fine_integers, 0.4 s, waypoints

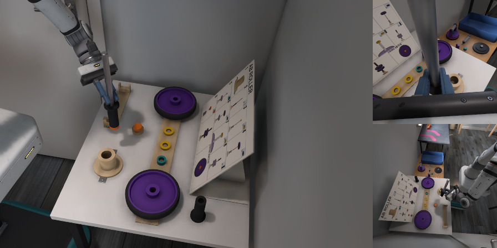R 358 308 233, 65 -51 -56, -62 -78 -1, 17. Camera 729 -376 952, -13 67 -73, 96 26 7
35839,30813,23259,23874,-8401,12814,1729

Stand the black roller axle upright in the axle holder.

36535,22341,21459,23917,-8366,12706,8
